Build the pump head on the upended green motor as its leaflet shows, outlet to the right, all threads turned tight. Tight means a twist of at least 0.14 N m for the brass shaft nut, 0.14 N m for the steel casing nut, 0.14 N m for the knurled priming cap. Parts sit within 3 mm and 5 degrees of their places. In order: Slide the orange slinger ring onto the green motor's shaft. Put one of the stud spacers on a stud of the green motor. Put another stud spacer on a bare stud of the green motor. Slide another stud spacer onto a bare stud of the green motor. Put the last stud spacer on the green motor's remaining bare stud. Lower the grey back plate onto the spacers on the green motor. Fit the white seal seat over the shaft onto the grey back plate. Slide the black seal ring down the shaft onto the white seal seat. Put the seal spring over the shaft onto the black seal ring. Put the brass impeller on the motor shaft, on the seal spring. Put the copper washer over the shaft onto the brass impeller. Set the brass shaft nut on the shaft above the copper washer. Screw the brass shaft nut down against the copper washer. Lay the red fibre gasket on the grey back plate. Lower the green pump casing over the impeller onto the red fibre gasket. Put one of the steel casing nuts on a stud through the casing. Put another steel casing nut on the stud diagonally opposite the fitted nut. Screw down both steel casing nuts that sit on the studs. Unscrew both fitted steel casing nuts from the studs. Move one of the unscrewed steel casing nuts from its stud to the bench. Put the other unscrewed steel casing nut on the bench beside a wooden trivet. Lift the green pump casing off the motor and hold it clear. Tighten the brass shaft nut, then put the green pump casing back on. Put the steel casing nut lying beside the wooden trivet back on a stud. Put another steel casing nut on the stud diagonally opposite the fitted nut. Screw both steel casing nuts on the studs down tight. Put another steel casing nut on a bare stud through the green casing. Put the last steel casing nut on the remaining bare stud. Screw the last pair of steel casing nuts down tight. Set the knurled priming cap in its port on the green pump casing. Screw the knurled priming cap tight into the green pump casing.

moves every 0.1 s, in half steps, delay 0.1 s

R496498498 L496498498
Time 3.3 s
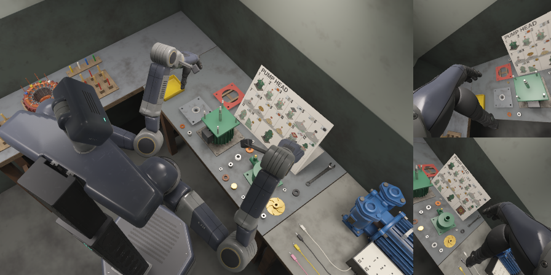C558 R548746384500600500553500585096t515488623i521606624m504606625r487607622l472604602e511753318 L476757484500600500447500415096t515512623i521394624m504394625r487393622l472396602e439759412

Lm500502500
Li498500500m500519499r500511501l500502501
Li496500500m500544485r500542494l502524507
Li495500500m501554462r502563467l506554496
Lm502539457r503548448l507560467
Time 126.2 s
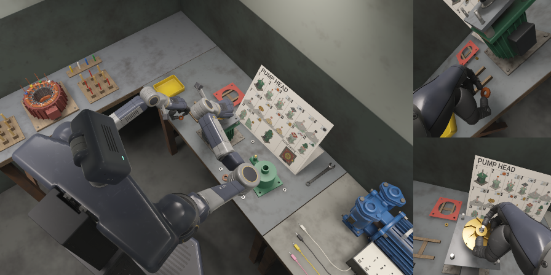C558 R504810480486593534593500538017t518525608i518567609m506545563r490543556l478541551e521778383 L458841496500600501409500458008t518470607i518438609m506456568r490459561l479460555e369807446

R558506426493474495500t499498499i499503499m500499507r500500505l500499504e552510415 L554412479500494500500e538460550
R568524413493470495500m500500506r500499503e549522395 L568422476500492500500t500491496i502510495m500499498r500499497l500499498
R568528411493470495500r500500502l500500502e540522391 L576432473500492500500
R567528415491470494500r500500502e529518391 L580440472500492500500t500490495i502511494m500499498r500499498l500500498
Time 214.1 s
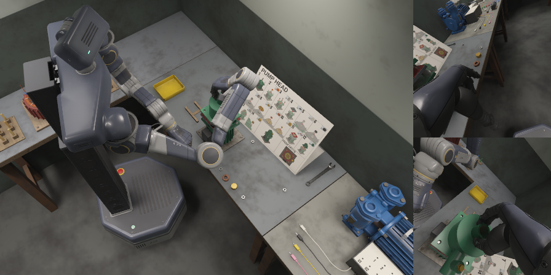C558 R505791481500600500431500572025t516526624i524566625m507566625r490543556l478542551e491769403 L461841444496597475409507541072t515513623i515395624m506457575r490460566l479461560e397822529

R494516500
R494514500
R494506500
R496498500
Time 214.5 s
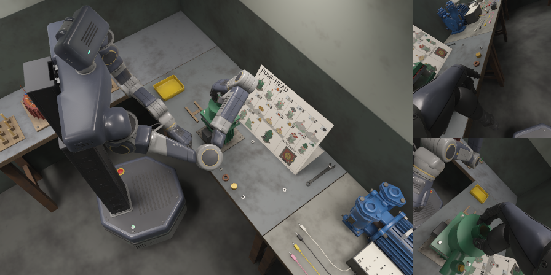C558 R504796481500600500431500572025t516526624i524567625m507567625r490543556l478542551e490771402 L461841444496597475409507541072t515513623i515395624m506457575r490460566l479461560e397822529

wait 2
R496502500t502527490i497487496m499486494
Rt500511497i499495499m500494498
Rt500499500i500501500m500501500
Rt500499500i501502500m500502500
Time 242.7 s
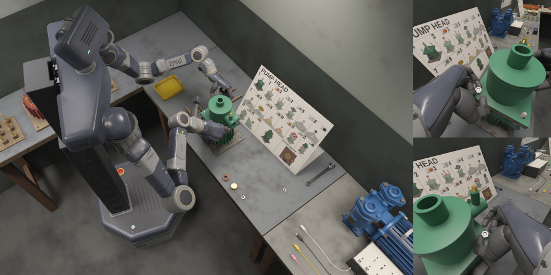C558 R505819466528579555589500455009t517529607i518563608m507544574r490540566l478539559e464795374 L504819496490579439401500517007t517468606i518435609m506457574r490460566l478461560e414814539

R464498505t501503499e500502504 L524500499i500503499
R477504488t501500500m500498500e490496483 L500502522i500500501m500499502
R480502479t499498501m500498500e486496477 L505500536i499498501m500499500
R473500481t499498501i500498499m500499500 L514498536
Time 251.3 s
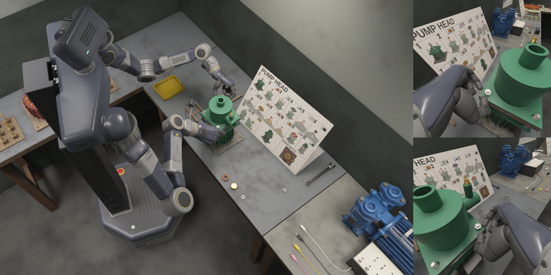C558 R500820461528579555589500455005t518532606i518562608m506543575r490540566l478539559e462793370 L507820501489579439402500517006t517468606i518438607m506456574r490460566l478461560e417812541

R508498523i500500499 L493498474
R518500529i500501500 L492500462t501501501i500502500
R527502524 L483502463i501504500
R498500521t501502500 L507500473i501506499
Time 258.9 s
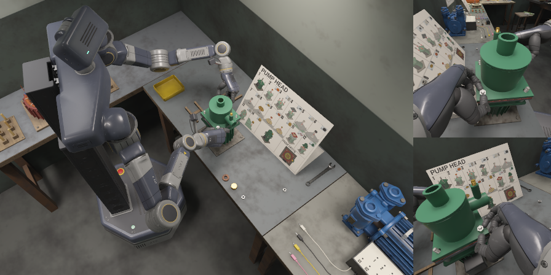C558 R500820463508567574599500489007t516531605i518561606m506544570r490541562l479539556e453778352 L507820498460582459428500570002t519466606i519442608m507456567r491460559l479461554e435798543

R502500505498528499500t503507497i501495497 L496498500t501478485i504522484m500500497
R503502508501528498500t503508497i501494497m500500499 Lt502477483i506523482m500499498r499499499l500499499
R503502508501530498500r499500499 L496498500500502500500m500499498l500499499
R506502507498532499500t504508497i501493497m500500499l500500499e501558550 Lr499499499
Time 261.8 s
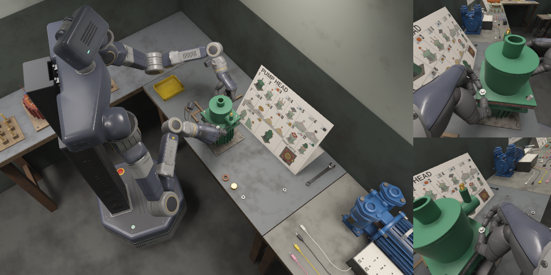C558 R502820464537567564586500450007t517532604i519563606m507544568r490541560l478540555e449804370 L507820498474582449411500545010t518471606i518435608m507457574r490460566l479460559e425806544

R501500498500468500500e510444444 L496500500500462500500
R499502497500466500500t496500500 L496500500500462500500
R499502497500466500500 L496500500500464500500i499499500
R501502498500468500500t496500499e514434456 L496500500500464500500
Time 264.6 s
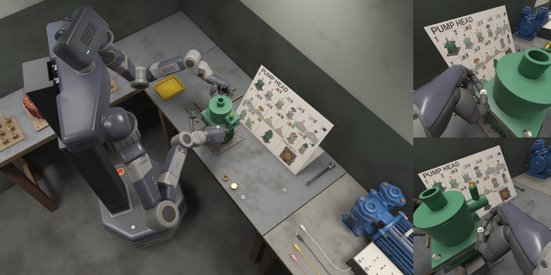C558 R501820464515567573598500480002t517535606i518558608m507544563r490542557l478541551e451785355 L507820498506582443400500490001t519465607i518442608m507457566r490460559l479460553e409817535

R498502506500530500500t504525482r500501499 L499500497500532500500t501477483i505523483l500499498
R498502504500530500500 L499500497500528500500t501474481i506525481m500499498
R498502504500530500500 L497500497500526500500r500499499l500499499e521482522
R498502504500530500500 L497500497500520500500m500499499
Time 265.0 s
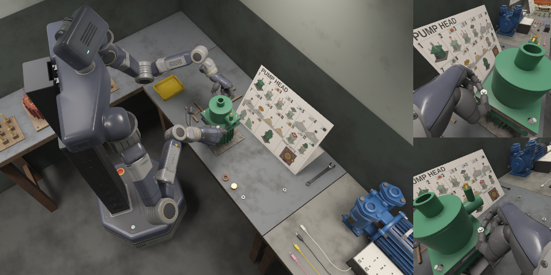C558 R501820464530567568592500460002t516535606i518559609m507545563r490543556l478541551e449797363 L507820498493582443401500513002t520466607i518442608m507456563r490459557l478459551e415814540

R498504504500532500500 Lr499498499
R499504502500524500500t506524484i506475479l500501500
R499504502500512500500
hold
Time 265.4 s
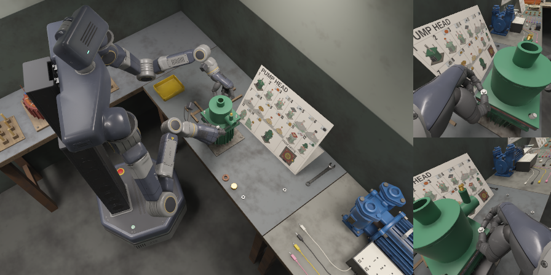C558 R501820464541567562583500444001t515536605i518559609m507545563r490543556l478542551e447807373 L507820498490582443402500518002t520465608i518442608m507455563r490457556l478458551e417812542

hold
Rt504518490i504480486 Lt500481488i504519488
Rt501505498i501493497 Lt500494497i501506497
Rt500499500i500501500 Lt500501500i500499500
Rt500498500i500502500 Lt501503500i500498500
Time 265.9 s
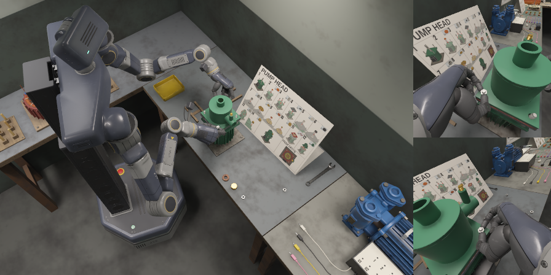C558 R501820464542567561583500444001t516535605i519559609m507545563r490543556l478542551e447807374 L507820498490582443402500518002t520466607i518442608m507455563r490457556l478458551e417812542

Rt500496501i500504500 Lt501504500i500497500
Rt500495501i499506500m500500501 Lt500505501i499496500m500500501
Rt501492503i499507500m500499505r500497503l500500503 Lt498504500i499494500m500501505r500501502l500500503
Rt501493502i499506499m500500506r500498506l501498505 Lt497502499i499494500m500501506r500502506l501502505
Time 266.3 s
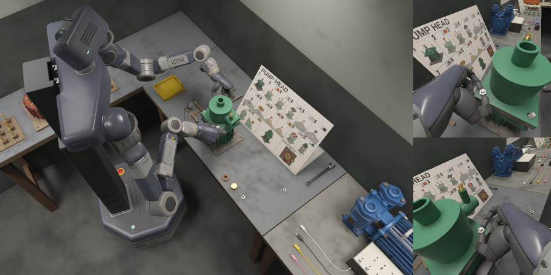C558 R502820464542567561583500444006t516533605i518562609m507545563r490543556l478542551e447807374 L507820498489582443402500519008t521470608i518439608m507455563r490457556l478458551e417812542

Rt501494501i499504499m500500506r500499505l501497506 Lm500500506r500501504l501503506
Rt500496501m500500506r500500503l500499503 Lm499500506r501503504l500501503
Rt499502500i500497499r500500505l500499503 Lm499500505r501502503l500500502
Rt500510498i502490497m500499500r500500502l501500501 Lm500500503r500501503l500500502
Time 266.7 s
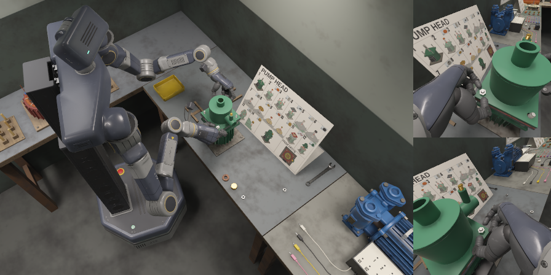C558 R502820464542567561583500443015t518526606i517568607m507544571r490540562l478540557e447807374 L507820498489582443402500519012t518472607i517434607m506456571r490460561l478460557e417812542

Rt501517493i503484493m500500497r500501499l501500498 Lt500499500r500499504l501501503
Rt501518492i503482491r500500497 Lt500496499i501503499m500500499r500499501l501501501
Rt500510495i501492496m500500497r500500497 Lm500500497r500499498l501500497
R500498500t500507497i501494498m500500497r500500497l501501498 Lt500497499i501503499l501500497
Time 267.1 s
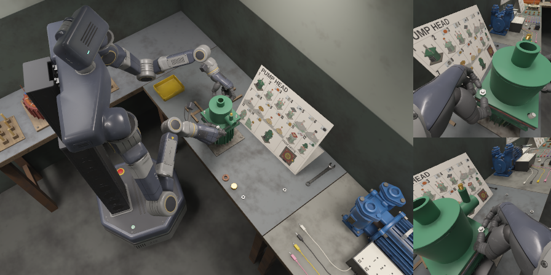C558 R502820464542567561583500444003t518534604i518560605m507544570r490541562l479540556e447807374 L507820498489582444402500519010t518470606i517434607m506456573r490460565l479461559e417812542

R500498500500496500500t500502499i500498500m500500497l501501498 L498498499500498500500t499502501i499500501m500500502r500500502l500500502
R502498501500484500500t500497501i500502501m500500497r500501497l500501498e511472468 L498500499500486500500i499499501r500500502l500500502
R503500499500470500500t499495502i499504502m500500497l500500498 L497500501500476500500r500500502l500500502
R501500498500464500500m500500501r500501500l500500501 L496500500500472500500t500502500
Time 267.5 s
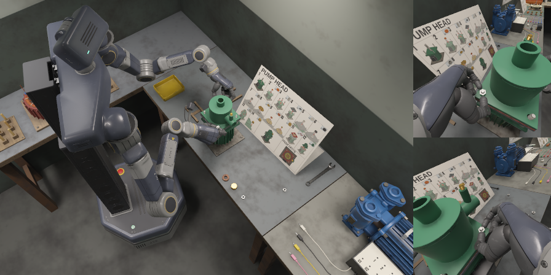C558 R502820464538567563585500448003t518534605i518560606m507544567r490541559l479541554e448805371 L507820498491582443401500515009t517470606i518435608m506457573r490460565l479461559e416812541

R499500497500466500500t500501500i500499500m500500504r500500503l500499503 L494500498500470500500
R496500498500478500500t500509497i501492497 L496500498500470500500
Rt501515493i503486493m499500500r500500501l501500500 L496500498500470500500t500501500
Rt501515493i502487494m500500497r499501498l500501498 L496500500500470500500
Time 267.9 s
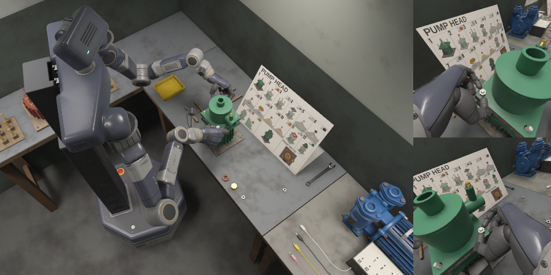C558 R501820464523567570595500469004t518533605i518560606m507544569r490541561l478540555e449794360 L507820498504582443400500493010t517471606i517435608m506456574r490460566l479461559e411816537

R500498500500504500500i502488494 L496500500500474500500t500496500i501505500
R499500502500518500500t501510495i502491496m500500497r500501497l500501498e500530526 L497500501501484498500
R499500502501532498500t501512493i502489493m500500497l500501498 Lt500496500i501505500
R498500504500540500500t502515491i503486491m500501498r500501497 L500500500500500500500i500505500
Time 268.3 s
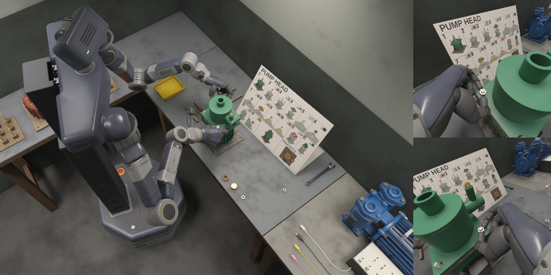C558 R501820464527567569593500464002t518535606i518559607m507544566r490542559l478541553e449796362 L507820498515582444403500475006t518469606i518438608m506456574r490460566l479461559e407819533

R498500504500540500500t503517490i504484490m500501498l500500498 L500500500500504500500t500498500i499500500
R497500501500534500500t503520488i504482487e494550567 L498500499500518500500t500498500
R499500502500530500500t505522487i505480485 L500500500500532500500t500501500i500502500
R499500502500530500500t505522486i505478484 L502500501500540500500t501492495i503512494m500500498r500500499l500500499
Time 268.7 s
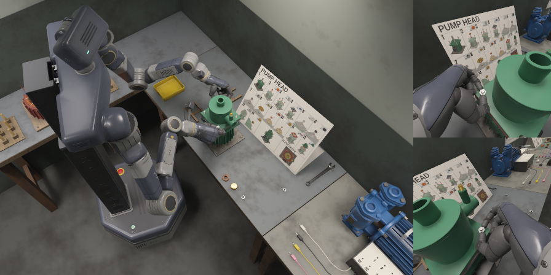C558 R502820464546567558579500438002t516535605i518559607m507545563r490543556l478542551e447811380 L507820498510582443401500483003t518466606i518439608m506456574r490460566l479461559e409817536

R499500502501530498500i505478483 L502500501500538500500t502482488i504520487m500500497r500500497l500500497
R499500502501528498500 L498498499500528500500t503476484i505523482m500500497
R499502502500526500500 L497498497500520500500t502478486i504522484m500500497r500500497l501499497
R500502500500516500500 L497498497500516500500t503476483i505524482m500500497r500500497
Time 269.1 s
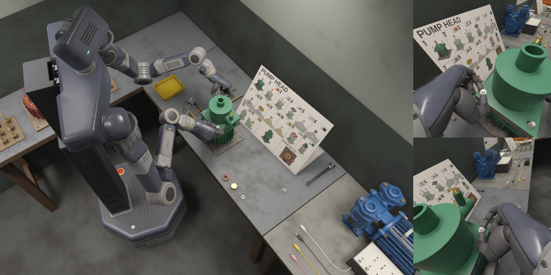C558 R502820464556567549566500425002t516535605i519559607m507545563r490543556l478542551e444817389 L507820498497582443400500505002t519466606i519441608m506456571r491460563l479461557e414814539

L498500499500514500500t503476483m500500497l501499498
L497500497500514500500m500500497r500500497l500500498
L497500497500516500500m500500497l500500498
L497500497500516500500t502476482m500500497r499499497l500500498
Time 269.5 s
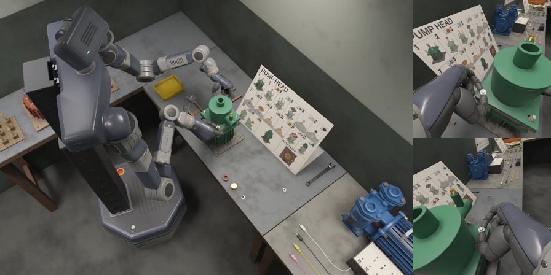C558 R502820464559567545561500420002t517535605i519559607m507545563r490543556l478542551e442818393 L507820498491582443401500516001t519465607i518441608m506456567r491460560l479460554e416812541

L497500497500516500500
L497500497500516500500m500499498l500499498
L497500497500516500500
L495500496502516501500r500499499l500499499
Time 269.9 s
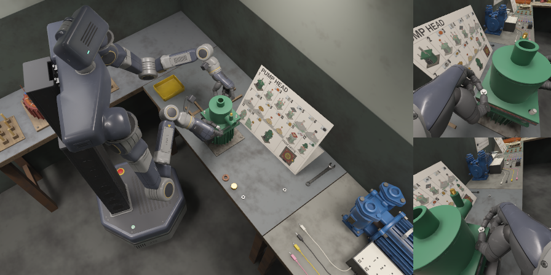C558 R502820464559567545561500420002t517535605i519559607m507545563r490543556l478542551e442818393 L507820498484582444404500527002t519465607i518441608m506456564r490459557l479459552e420810543

L495500496502514501500
L495500496500508500500
Lt501476481m500500499r500498499
hold
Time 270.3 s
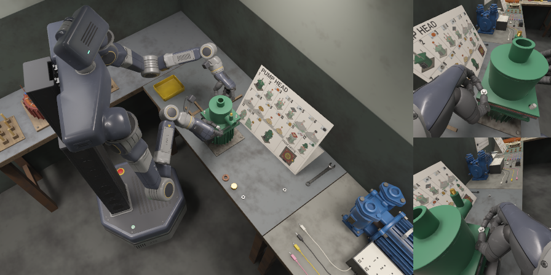C558 R502820464559567545561500420002t517535605i519559607m507545563r490543556l478542551e442818393 L507820498479582446407500536002t519465607i518441608m506455563r490458556l478458551e422808544

hold
Rt504516491i503483488 Lt501482488i504518489
Rt501505498i501494497 Lt500494497i501506497
Rt500499500i500501500 Lt500501500i500499500r500501500
Rt499497500i499502500 Lt500503500i500498500
R500500500t500496502i499504500 Lt501505501i500497500
Rt500495502i500504500 Lt500506501i499496500m500500501
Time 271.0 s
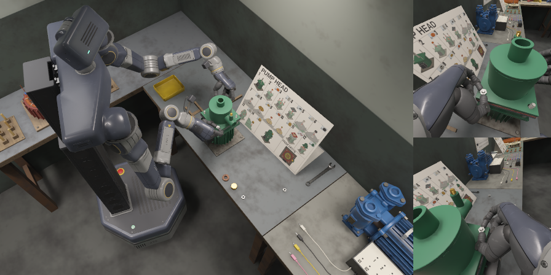C558 R502820464559567545560500420003t517534604i519560607m507545563r490543556l478542551e442818393 L507820498479582446407500536004t519466607i518440608m506455562r490458556l478458551e422808544

Rt500496501i500503500 Lt499504500i499495500m500501505r500501502l500501501
Rt499497500 Lt498502499i499495500m500502507r500502506l501502505
Lt499500499m500501507r500501505l500501504
Rt499498500 Lt499500499m500500506l500501503
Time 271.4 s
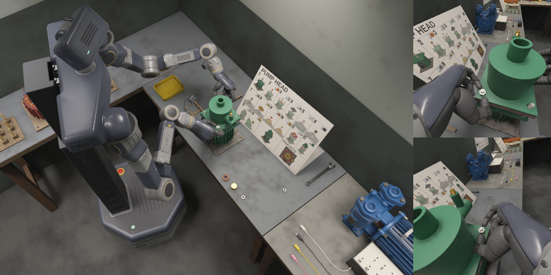C558 R502820464559567545560500420010t517530605i518564607m507545563r490543556l478542551e442818394 L507820498479582446407500536011t518472607i517435608m506457567r490459558l478460553e422808543

R498500499500498500500 L498500499500496500500r500500502l500500502
R500500500500484500500t499499500 L498500499500484500500m500500503r500500502e483508500
R501498498498470499500t498499500 L496500498500470500500r500500502l500500502
R502498496500464500500 L496500498502464501500r500500502
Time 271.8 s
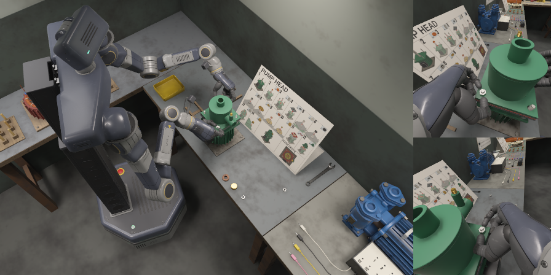C558 R502820464557567548564500423011t517529605i518564607m507545563r490543556l478542551e443817391 L507820498482582445405500531011t518471606i517433607m506457573r490459563l478460556e420809543

R499500497500462500500 L494500498502462501500r500500502l500500502
R499500497500462500500t499500500 L496500500500462500500i500501500r500500502
R501500498500462500500t499501500 L496500498500464500500l501500501
R501500498500462500500e515438431 L496500498500464500500
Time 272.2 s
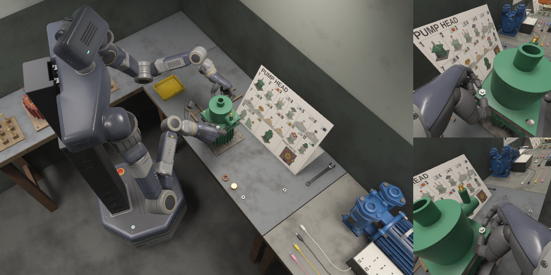C558 R502820464540567563585500447011t517529605i518564607m507545563r490543556l478542551e447805371 L507820498500582443400500500011t517472606i517434607m506457574r490459565l478460559e412816538

R501500498500464500500 L496500498500466500500t500495499i500504499m500500499
R501500498500464500500 L496498498500480500500t501487495i502511495m500500497r500500498l500500498
R501500498500462500500 Lt502480490i504518490r500500497
R501500498500462500500t499500501e521420454 L500500500t502485493i503514493m500500497l501500497
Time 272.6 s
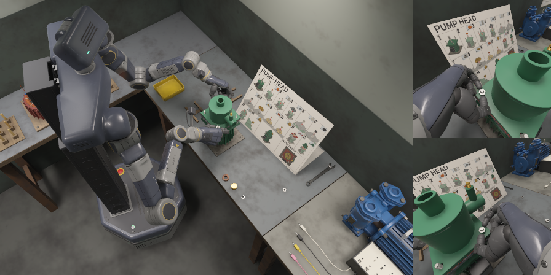C558 R501820464523567570595500469010t517530604i518564607m507545563r490543556l478542551e449795361 L507820498511582444402500481003t518466604i518439606m506457573r490459565l479460559e409818535

R502500501500462500500 L500500500500504500500t501490496i502510496m500500497r500500497
R502500501500462500500t499500501 L501500498500518500500t501489495i501511495m500500497r500500497l501499498
R503502499500464500500 L503502499500534500500t501486492i500513492m500500497l500500498
R503502499500464500500t498499501 L503502499500540500500t502484490i502516490m500500497r500500497l500500498
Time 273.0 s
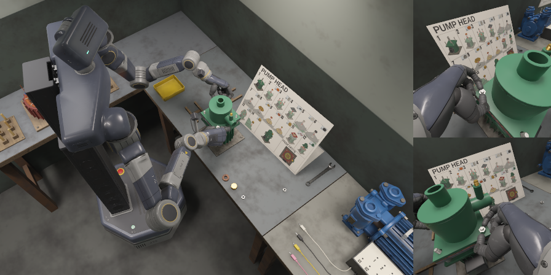C558 R501820464500567574600500500009t517530605i518564607m507545563r490543556l478542551e455773351 L507820498506582443401500489001t518464605i519440606m506457568r490459561l479460555e411816538

R502502501500462500500 L500502500500538500500t503481488i504517489m500500497l500500498
R504500502501462498500t498499500 L501502498500528500500t502479486i504519488m500500497r499499497l500499498
R504500502501466498500t500503501i500497501m500499512r500497510l501497509 L499502497500520500500m500499498l500499498
R504500506500478500500i500497502 L499502497500518500500t502475483i505522486m500499498
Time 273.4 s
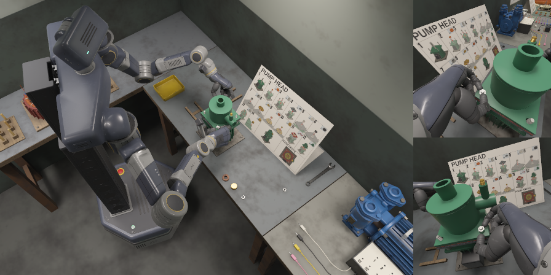C558 R500820464482567572597500523008t517530605i518562606m507545563r490543556l478542551e462758352 L507820498493582443401499511001t520465605i518440606m507457565r490459558l479460553e415813541

Rt501504501i499502502 L500502496500518500500m500499499r500499499l500499499
Rt502505497i501496498m500500501 L498502495500518500500
R500502511496498498500t503515491i503487492m500500497r500501498l500501498 L498504495500518500500t501475481m500499499r500499499
R498502510496512498500t504524484i505479485r500500497l501500497 L498502495500516500500e511488511
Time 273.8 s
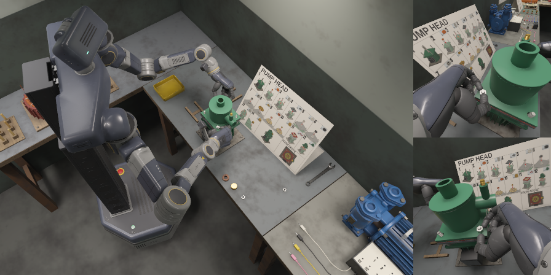C558 R501820463477566572595500530006t516531607i518560607m507544574r490540566l479539560e464753353 L507820498487582444403499522001t521465607i518440606m506456563r490458556l478458551e418811542

R498500510496526498500t504526483i505478484m500500497r500500497l501501497e477562493 L496502494499516497500
R497500512496534498500m500500497r500500497l501501497 L496502494499518497500
R498502510498538499500i505477483m500500497r500500497 L496502494500518500500
R498502510498538499500m500500497r500500497l500500498 L496502494500518500500
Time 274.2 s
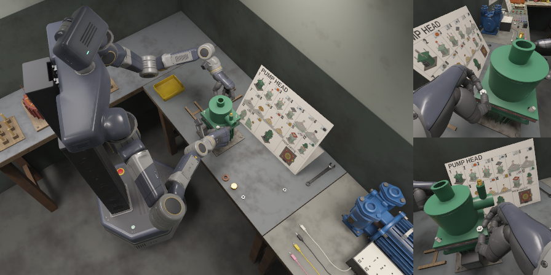C558 R500820463490567574599500513005t515532606i518561608m507544570r490540562l479540556e458765350 L507820498482582446405500532002t522465607i518441606m506455562r490458556l478458551e421808544

R500502511499538497500t506524485m500500497r500501497l500500498 L496502494500518500500t499474480r500499500
R502502512501538498500e473596539 L495502496
R490498513503532499500t503513495i503483491m500500497r500501498l500501498
R490498513500520500500t504512497i503485493m500501498
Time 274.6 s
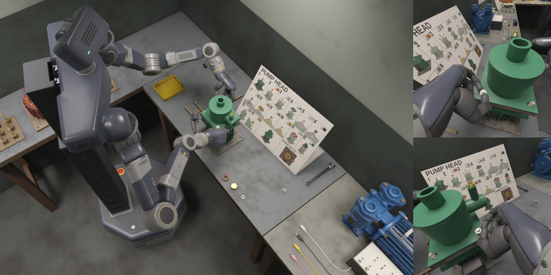C558 R502820463512567573599500484000t517543599i520554603m507544566r490541558l479540553e449786354 L507820498476582448409499541002t522465607i518441606m506455562r490457556l478458551e424806545

R492498514500506500500t504512496i503484492m500501498r500501499l500501499
R494498515t501495506i499504503m499500510r500499509l500498508
Rt501498506
Rt501498505 Lt498474479
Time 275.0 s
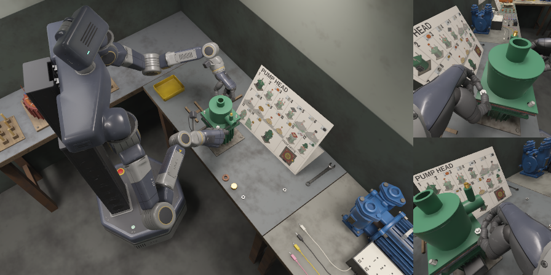C558 R502820462518567572597500475000t516544601i519554606m506544566r490541559l478540554e447791357 L507820498476582448409500541002t522465607i518441606m506455562r490457556l478458551e424806545

Rt502498505e479538520
R498502514t502497503i500496498l501500500e453562531
Rt504506498i503486492m500500498r500500498l501501498e444566538
Rt505514492i505479486m500500497r500500497l501500497e444562542
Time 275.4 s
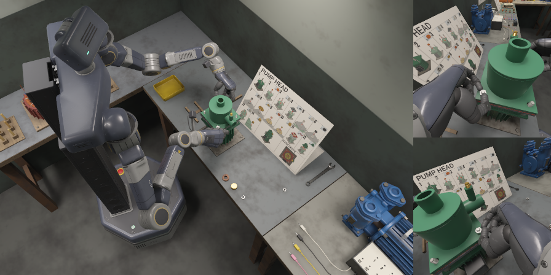C558 R501820463518567572597500476000t516546601i519557607m506544574r490540566l479539560e438800361 L507820498476582448409500541002t521465607i518440606m506455562r490457556l478458551e424806545

Rt505516490i505479484m500500497r500500497l501500497e444560547
Rt506517490i505479484m500500497r500500497l500500497e447556552
Ri505479485m500500497r500500497e447552556
Rt502495504i500498500m500500504r500500503l500500503e448548559
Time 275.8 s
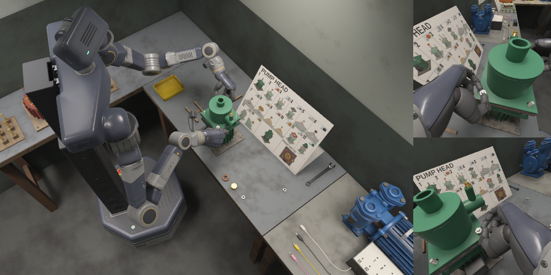C558 R502820463518567572597500475000t515546601i519556606m506544570r490540562l479539556e429808367 L507820498476582448409500541002t521465607i518440606m506455562r490457556l478458551e424806545

Rt504505499i502489494m500500503r500500502l500500502e463534550
Rt505513493i504481487m500500499r499501499l500501499
Rt506517490i505478483r500500497
Rt506517489m500500497r500500497l501501498 Lt498474478
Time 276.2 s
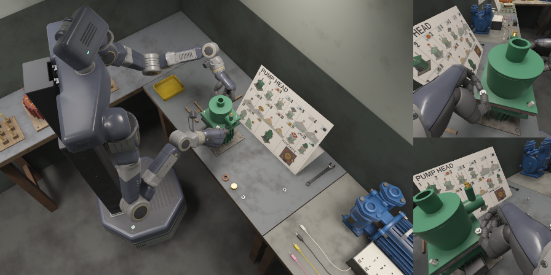C558 R502820463518567572597500475000t515546601i520556607m506544571r490541563l479540557e421814374 L507820498476582448409500541002t521465607i518440607m506455562r490457556l478458551e424806545

Rt506518489i505478483m500500497r500500497l501501498
Rl500500498
Rt506513493i504482487m500500499r500500499l500500499
Rt504500501i501494495m500500502r500500502l500499502
Rt503487506i499507500r500500504l501498503 L494504498500504500500
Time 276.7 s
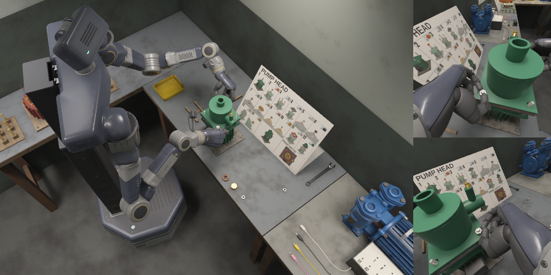C558 R502820463518567572597500475000t515546601i519555607m506544567r490541559l479540554e421814374 L507820498476582448409500541002t521465607i518440607m506455562r490457556l478458551e424806545

Rt503484505i499510501m500500507l500499505
R495500513500488500500t503484506r500500502e523488479
R495500513500472500500t503483507m500500503r500500502l500500502e553458444
R497500512500462500500t504485507m500500501r500500502l500500501e566440432
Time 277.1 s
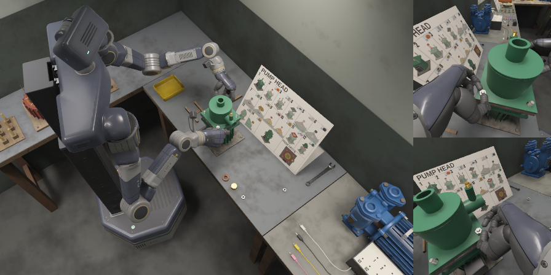C558 R502820463516567572598500479002t515537601i518564607m506543573r490540563l479539558e422812372 L507820498476582448409500541002t521464607i518440607m506455562r490457556l478458551e424806545

R499500513500460500500t505486507r500500502e569430435
R500502504500462500500t501497501e572418441 L494504498500504500500
R500502500500462500500t499507497i500496499m500500499r499500500l501500499e571408447
R500502500500464500500t499515494i501492497m500500497r500500497l501500497
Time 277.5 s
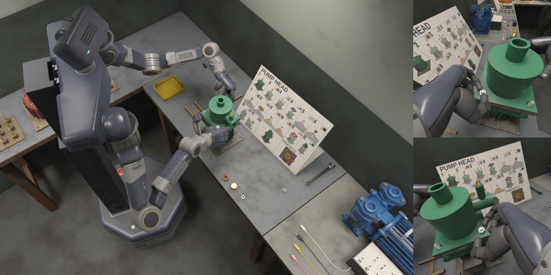C558 R501820464495567574600500507017t519522608i518565607m506543574r490540565l478539559e437797357 L507820498476582448409500542002t521464607i518440607m506455562r490457556l478458551e424806545

R499500502499464502500t500517493i502488495m500500497r500500497 Lt497475477
R501498503500472500500t501515494i502488494m500500497r500500497l501500497
R501498503t502518491i504482489m500500497r500500497
Rt502518490i505480487m500500497l500501498 L496504498500504500500
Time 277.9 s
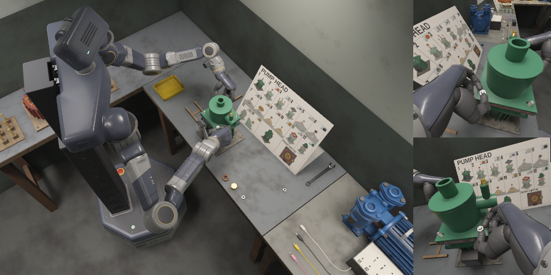C558 R500820463477566572595500530001t519536604i518561606m506543571r490540562l479539556e452773350 L507820498475582448409499542002t521465607i518440607m506455562r490457556l478458551e424806545

Rt502518489m500500497r500500497l500500498
R498500506494500498500i505480486m500500497l500500498
R497500507494514498500m500500497r500501497l500501498
R495502507496526498500m500500497
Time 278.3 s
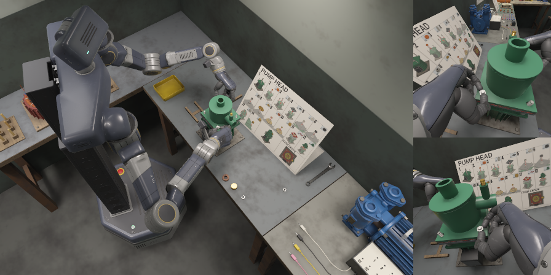C558 R501820463478566572596500529001t519536604i518560607m506543567r490540559l479539554e452773350 L507820498475582448410499543002t520465607i518440607m506455562r490457556l478458551e425805545

R495502507498532499500
R496502505498534499500i505480485m500501498r499501499l500501499
R498500506498528499500
R498500506498520499500
